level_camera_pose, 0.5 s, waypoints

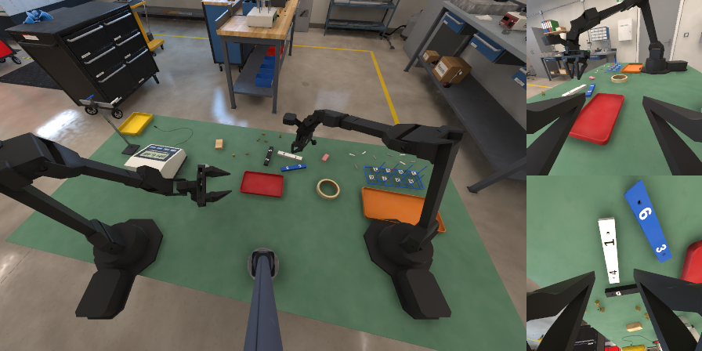R 141 587 566, -33 94 10, -39 -3 -92, 45. L -128 534 341, 98 12 16, 15 13 -98, 66. Head 0 55. Camera 1508, 0 82 57, 100 0 0
R535647391467594510461497408045 L468634335598512516515513402066 E500500

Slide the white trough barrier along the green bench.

R534649391468594512464499407040
